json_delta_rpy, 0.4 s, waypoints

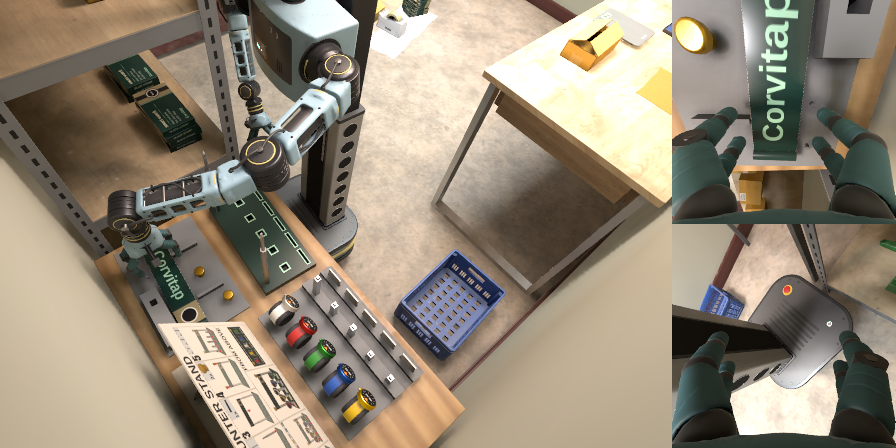R 63 -168 591, 6 61 -79, 63 -64 -45, 112, tips 19 -66 131, 19 66 131, -19 66 131, -19 -66 131. L 613 247 888, 0 0 -100, 100 4 0, 82, tips 19 42 131, 19 -56 130, -19 -52 131, -19 41 131. Base. Camera 589 856 1880, -36 -39 -85, -82 57 9

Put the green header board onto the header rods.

{"right": {"position": {"x": -0.5, "y": 0.1, "z": -0.2}, "rotation": {"roll": -0.1, "pitch": -0.1, "yaw": 0.0}, "thumb": {"thumb_x": 0.0, "thumb_y": 0.2, "thumb_z": 0.1}, "index": {"index_x": 0.0, "index_y": -0.3, "index_z": 0.1}, "middle": {"middle_x": 0.0, "middle_y": -0.2, "middle_z": 0.1}, "ring": {"ring_x": 0.0, "ring_y": 0.2, "ring_z": 0.1}}, "left": {"position": {"x": -7.3, "y": 31.0, "z": 2.6}, "rotation": {"roll": 0.0, "pitch": 0.1, "yaw": -2.9}, "grip": 0.64, "thumb": {"thumb_x": 0.0, "thumb_y": 1.5, "thumb_z": -0.1}, "index": {"index_x": 0.0, "index_y": 12.7, "index_z": 0.6}, "middle": {"middle_x": 0.0, "middle_y": 9.4, "middle_z": 0.3}, "ring": {"ring_x": 0.0, "ring_y": 2.4, "ring_z": -0.1}}, "base": {"forward": -0.1, "left": 0.0, "turn_left": 0.0}}
